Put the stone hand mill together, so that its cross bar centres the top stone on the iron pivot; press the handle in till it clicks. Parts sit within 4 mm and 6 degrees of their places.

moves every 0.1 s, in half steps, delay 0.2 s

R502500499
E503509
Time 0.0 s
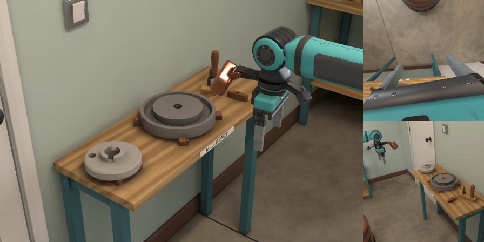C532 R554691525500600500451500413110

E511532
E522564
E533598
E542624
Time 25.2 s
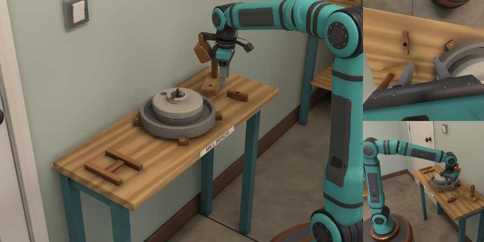C532 R541731677499600499470499404051

R534546522502530499500
R515530508502518499500
hold
hold
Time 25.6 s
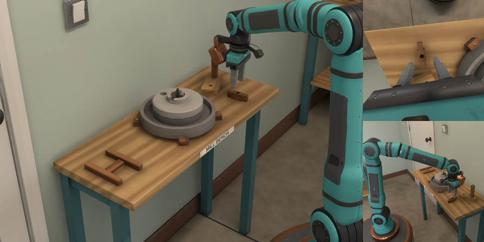C532 R552740685500600499449499414051

hold
R502498499
hold
R502504499
R501516497
R501528497
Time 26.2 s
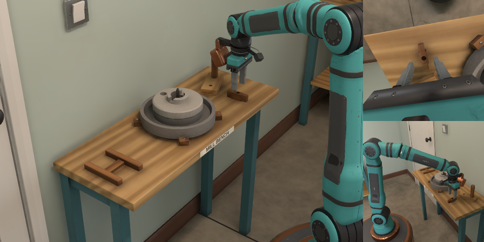C532 R553742686500600500446500416051

R500536496
R501536497
R501530497
R501520497
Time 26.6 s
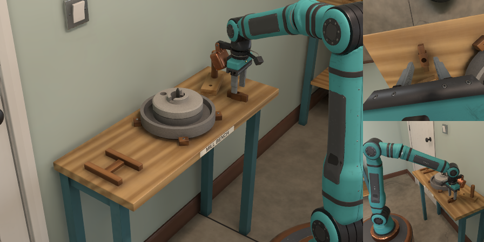C532 R553746686500600500446500416051

R501510497
hold
hold
R501498497500500500460
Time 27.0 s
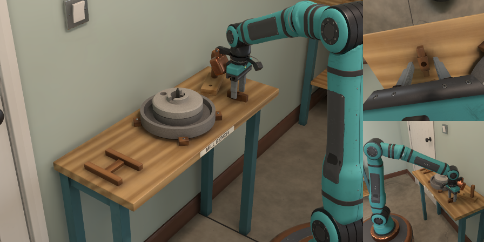C532 R553750686500600500446500416051

R501498497500500500460
R501498497500500500460
R500496500500500500470
hold
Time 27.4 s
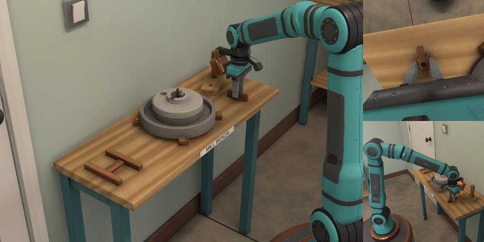C532 R553751685500600500446500416023

hold
R501498497
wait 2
R501496497
R501494497501498502500
R497478495501488502500
R488458489500474500500
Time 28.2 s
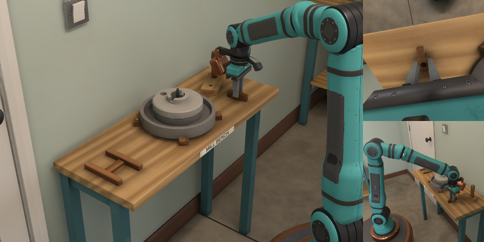C532 R553751686500600500446500416023

R468438475500460500500
R447426459500448500500
R427422444500440500500
R415420436500436500500
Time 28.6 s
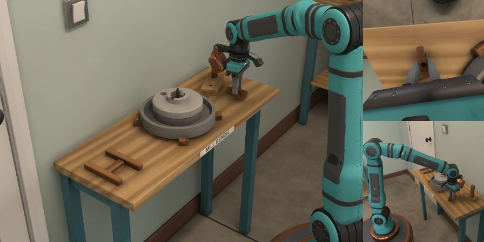C532 R551746684500600500457500410023

R409422430500436500500
R405424430500436500500
R405426429498436500500
R404426428498436500500
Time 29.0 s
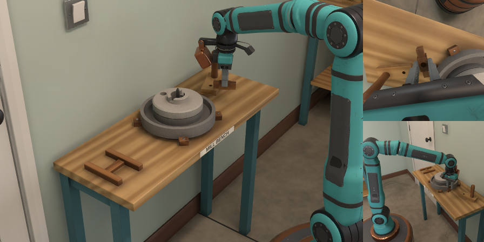C532 R536731673501600501495501400023

R404428427498436500500
R404428427500438500500
R402432426499438502500
R404440427499436502500
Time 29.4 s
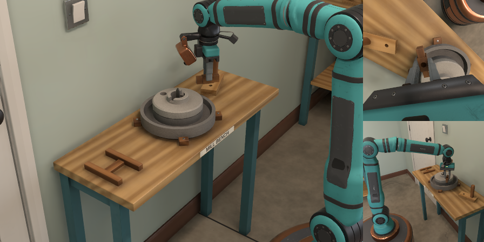C532 R522721663501600500527500404023

R408464433499436502500
R421492442500438500500
R444518458500446500500
R469532475500458500500
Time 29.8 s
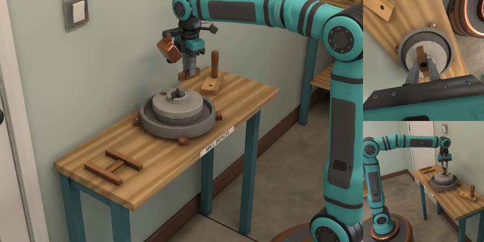C532 R506711652500600501560500420023

R488528487500474500500
hold
hold
hold
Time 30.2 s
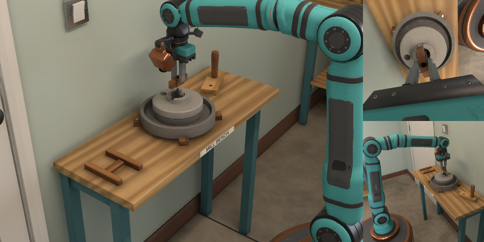C532 R498715646501600501579500439023

hold
R501504502500500503500
R500510503
R501520502
R500524500
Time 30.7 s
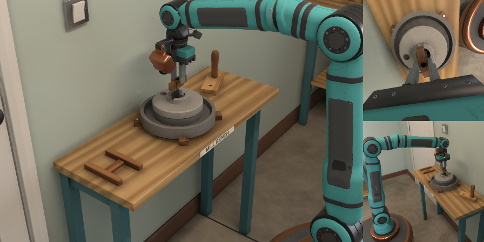C532 R498716646500600501580500440023

R502528499
R502528499
R502528499
R502528499
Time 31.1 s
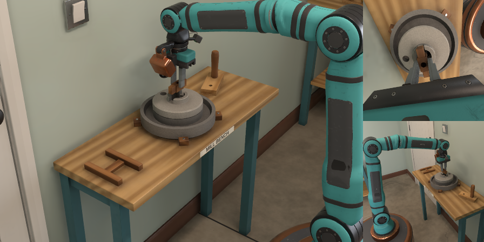C532 R498720647500600501580501440023

R502528499
R502526499
R502516499
hold
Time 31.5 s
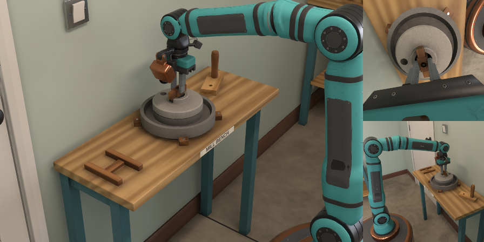C532 R498726647500600501580501440023

hold
R502500499500500500516
hold
hold
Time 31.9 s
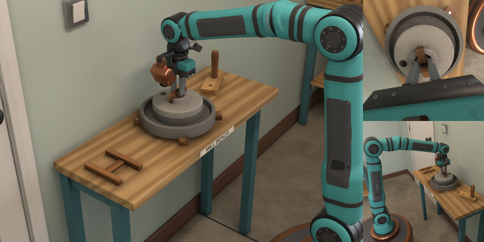C532 R498728647499600501580501440023

hold
R500494497
R502478499
R504460505500496500500
R516448528500488500500
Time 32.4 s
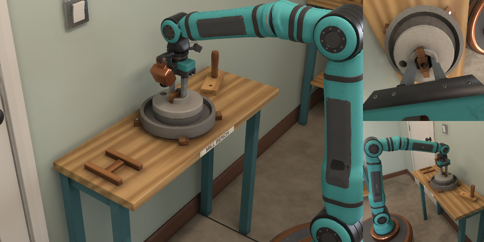C532 R498728647500600501580501440039

R530450557500482500500
R545460588500478500500
R553470609500476500518
R560480618500474500500
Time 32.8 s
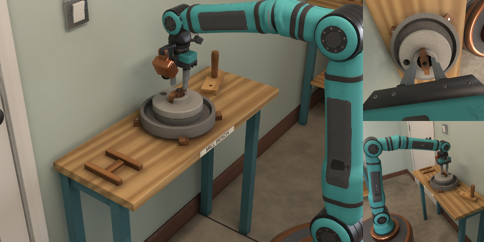C532 R500721651500600500583501444039

R562486624500474500500
R562488626502474499500
R562488625502474499500
R562488623502474499500
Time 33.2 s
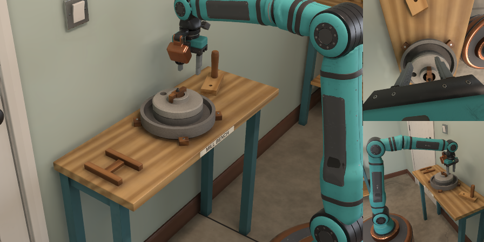C532 R510717672499600500591501459057

R563488624502476499500
R562488625501476497500
R563490623501476498500
R558494617501474498500
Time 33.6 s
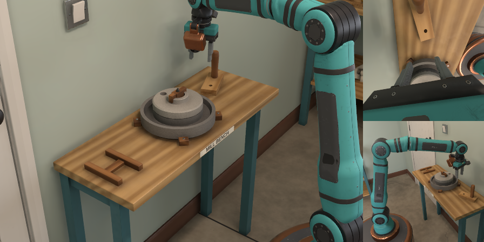C532 R519716691499600500596501471057

R553500607502476500500
R542508584502478500500
R531514558502484500500
R518512530
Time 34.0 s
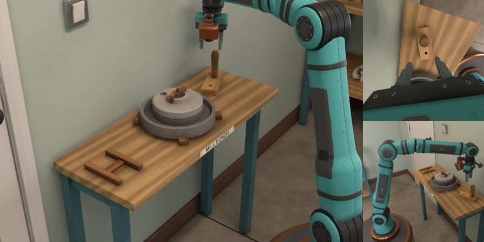C532 R530715713500600500599500486057

hold
hold
hold
hold
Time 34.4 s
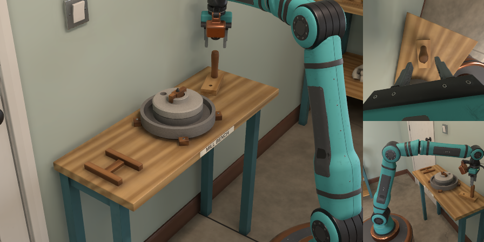C532 R533717718500600500600500492057

R500516498
R500538498
R500568498
R500588496
R500596496
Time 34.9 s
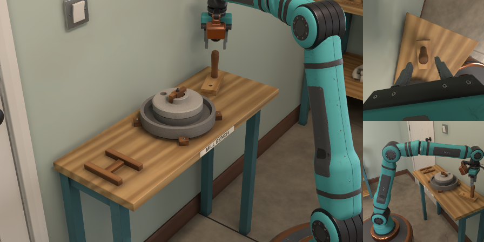C532 R533720719500600500600500492057

R500590496
R500572498
R502552498
R502528498
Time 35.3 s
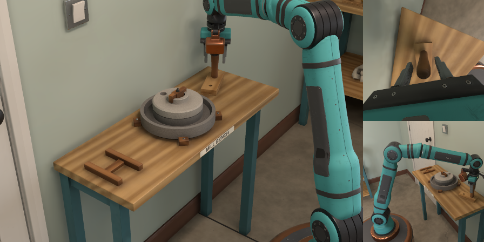C532 R533735718500600500600500492057

hold
hold
hold
R500498498500498500460
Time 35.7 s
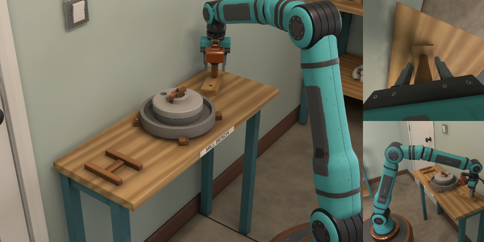C532 R533742719500600500600500492057

R500498498500498500460
R500498498500500500460
R502496498500500500472
hold
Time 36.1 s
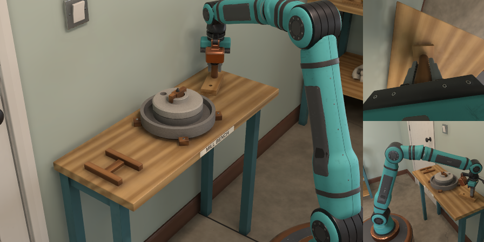C532 R533742719500600500600500492028

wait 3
R500480496
R500462496
R495444492500496500500
R489436483500490500500
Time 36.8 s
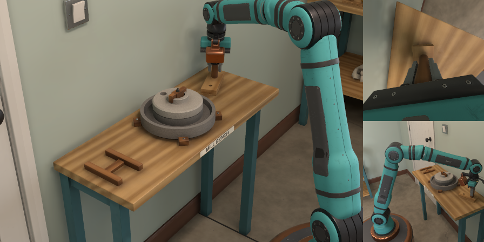C532 R533742719500600500600500492028

R471436458500484500500
R452438432500478500500
R435446412500476500500
R426452400500474500500
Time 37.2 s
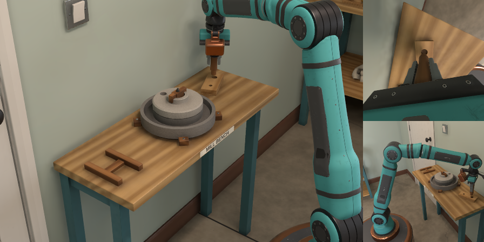C532 R531733716500600500600500497028

R422460395500474500500
R422462392500474500500
R420464390500474500500
R420464391500474502500
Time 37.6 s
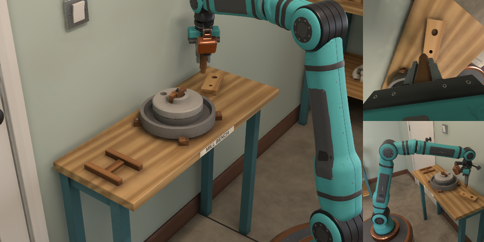C532 R520725701500600500599500511028

R421462391500474502500
R421464389498474501500
R420464389498474499500
R421470390498474499500
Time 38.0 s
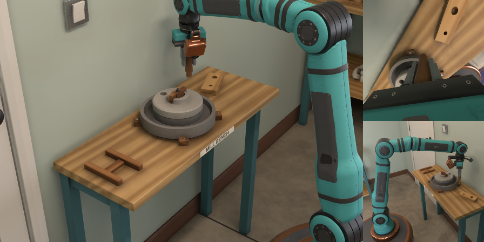C532 R506719683500600501597500526028

R424480397500474500500
R432494404499474502500
R449512427499478502500
R467524453499482502500
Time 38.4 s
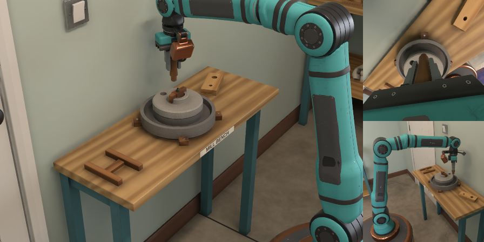C532 R493715666501600500592499540028

R484522478
hold
hold
hold
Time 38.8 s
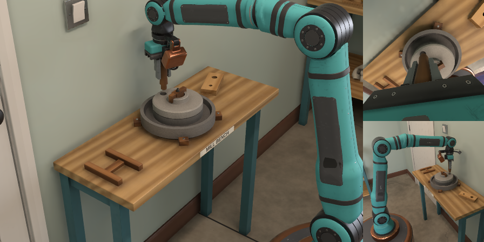C532 R486718656500600500586500550028

hold
R501506498
R501516498498500499500
R501526498
R501530498
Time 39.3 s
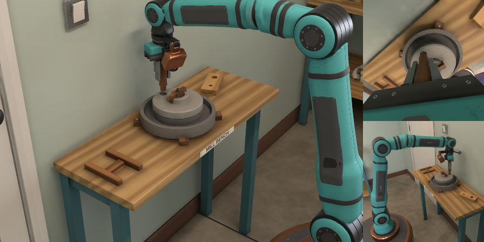C532 R486718656500600500586500551028

R501530498
R501530498
R501530498
R501532498
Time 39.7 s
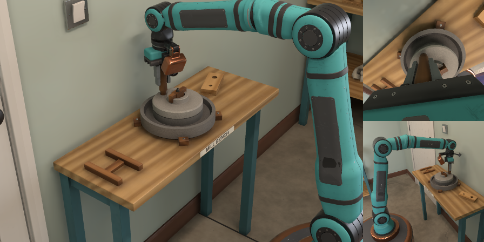C532 R486723656500600499586500551028

R501530498
R501534498
R501534498
R501532498
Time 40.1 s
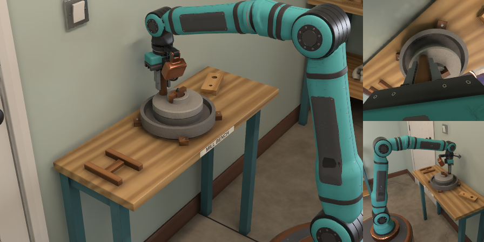C532 R486727656500600500586500551028

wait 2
R501518498
R501506498
R501500498
R501494498
hold
R501492498
hold
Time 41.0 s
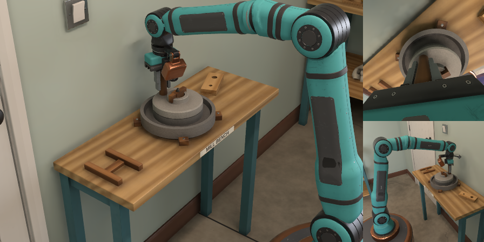C532 R486727656500600500586500551028

hold
R501492498500500500516
hold
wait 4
R501490498
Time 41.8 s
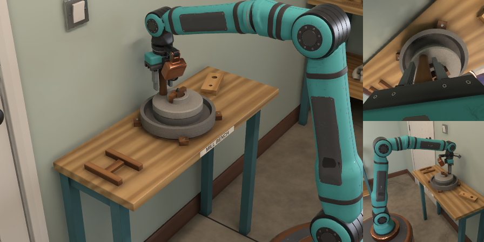C532 R486727656500600500586500551044

R501472498
R502446497
R501420498
R502398497
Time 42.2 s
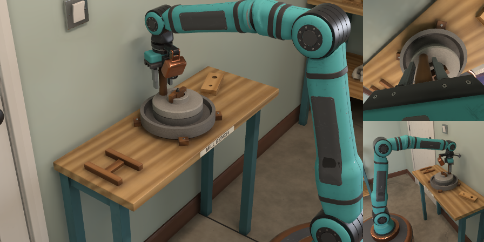C532 R486724656500600500586500551044

R501382498
R506376494500500500540
R512374491500500500540
R526386480500500500540
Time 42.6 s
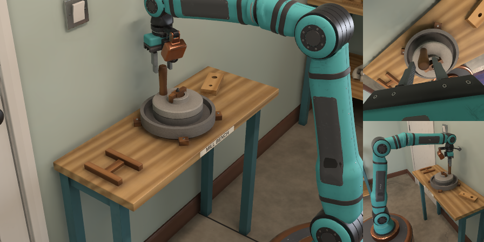C532 R486708656500600500586500551044

R541406466500500500540
R549434459500500500527
R547458460
R533478471
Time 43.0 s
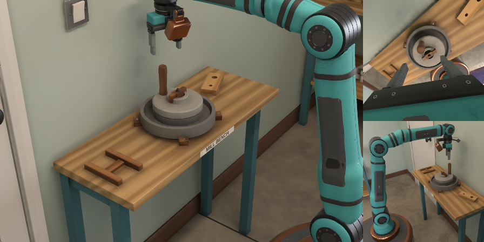C532 R490690652500600499586500551084

R519488483
hold
hold
hold
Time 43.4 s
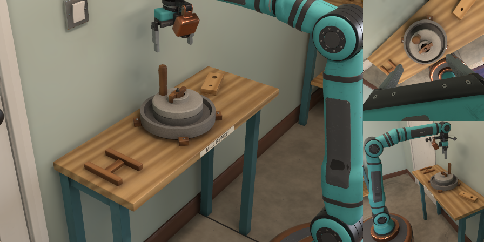C532 R495686648500600500586500551110

hold
hold
hold
hold
